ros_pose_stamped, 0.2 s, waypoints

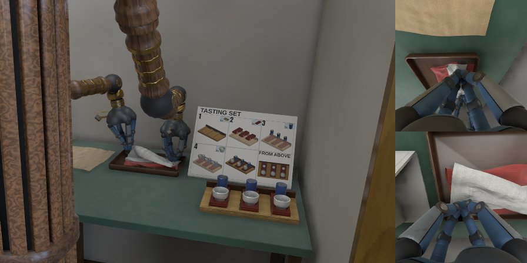R 753 -226 28, 0 0 -100, 71 70 0, 0, tips 0 -8 179, 11 0 180, 0 7 181, -11 -1 180. L 742 -16 65, 0 -26 -97, 70 69 -18, 0, tips 0 9 181, 9 0 183, 2 -11 184, -10 1 184. Base. Camera -776 -558 617, 95 14 -28, 17 -98 6
right_pose: {position: {x: 0.7534, y: -0.2259, z: 0.0283}, orientation: {x: 0.385, y: 0.923, z: 0.001, w: 0.000}}
right_gripper: {position: 0.0000}
right_thumb: {thumb_x: 0.0000, thumb_y: -0.0080, thumb_z: 0.1793}
right_index: {index_x: 0.0106, index_y: -0.0002, index_z: 0.1803}
right_middle: {middle_x: -0.0001, middle_y: 0.0073, middle_z: 0.1807}
right_ring: {ring_x: -0.0107, ring_y: -0.0005, ring_z: 0.1802}
left_pose: {position: {x: 0.7421, y: -0.0160, z: 0.0647}, orientation: {x: 0.376, y: 0.917, z: -0.120, w: 0.052}}
left_gripper: {position: 0.0004}
left_thumb: {thumb_x: 0.0000, thumb_y: 0.0092, thumb_z: 0.1809}
left_index: {index_x: 0.0090, index_y: -0.0001, index_z: 0.1833}
left_middle: {middle_x: 0.0018, middle_y: -0.0108, middle_z: 0.1840}
left_ring: {ring_x: -0.0099, ring_y: 0.0010, ring_z: 0.1837}
base: {forward: 0.0000, left: 0.0000, turn_left: 0.000}

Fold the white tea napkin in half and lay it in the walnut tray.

right_pose: {position: {x: 0.7526, y: -0.2253, z: 0.0267}, orientation: {x: 0.381, y: 0.925, z: -0.001, w: 0.001}}
right_thumb: {thumb_x: 0.0000, thumb_y: 0.0217, thumb_z: 0.1585}
right_index: {index_x: -0.0319, index_y: 0.0001, index_z: 0.1455}
right_middle: {middle_x: -0.0002, middle_y: -0.0355, middle_z: 0.1465}
right_ring: {ring_x: 0.0315, ring_y: -0.0001, ring_z: 0.1464}
left_pose: {position: {x: 0.7366, y: -0.0159, z: 0.0536}, orientation: {x: 0.378, y: 0.917, z: -0.119, w: 0.050}}
left_gripper: {position: 0.0000}
left_thumb: {thumb_x: 0.0000, thumb_y: -0.0235, thumb_z: 0.1570}
left_index: {index_x: -0.0415, index_y: -0.0004, index_z: 0.1456}
left_middle: {middle_x: -0.0002, middle_y: 0.0413, middle_z: 0.1460}
left_ring: {ring_x: 0.0413, ring_y: 0.0001, ring_z: 0.1454}
base: {forward: 0.0002, left: 0.0002, turn_left: 0.001}
